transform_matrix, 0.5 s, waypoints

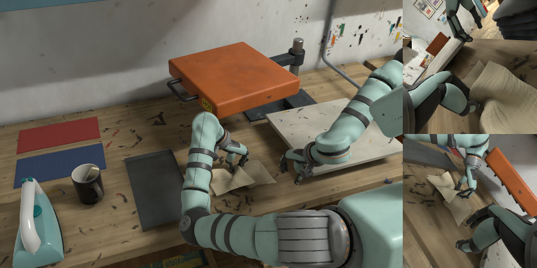R 393 74 75, 4 1 -100, 98 21 4, 39, tips 13 13 105, 18 65 105, 3 66 105. L 521 181 22, 0 -1 -100, 7 100 -1, 4, tips 13 -25 104, 15 -38 104, 3 -44 104. Camera -271 556 832, 75 -24 -61, -32 -95 -1
right matrix: -0.213 0.976 0.037 0.393 0.977 0.213 0.010 0.074 0.002 0.038 -0.999 0.075; gripper: 0.039; thumb: 0.013 0.013 0.105; index: 0.018 0.065 0.105; middle: 0.003 0.066 0.105
left matrix: -0.997 0.074 -0.004 0.521 0.074 0.997 -0.012 0.181 0.003 -0.012 -1.000 0.022; gripper: 0.004; thumb: 0.013 -0.025 0.104; index: 0.015 -0.038 0.104; middle: 0.003 -0.044 0.104

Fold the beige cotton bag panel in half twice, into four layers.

right index: 0.018 0.065 0.106; middle: 0.003 0.065 0.106
left matrix: -0.998 0.059 -0.004 0.512 0.059 0.998 -0.014 0.181 0.003 -0.015 -1.000 0.052; gripper: 0.000; thumb: 0.014 -0.036 0.101; index: 0.017 -0.031 0.101; middle: 0.003 -0.041 0.103
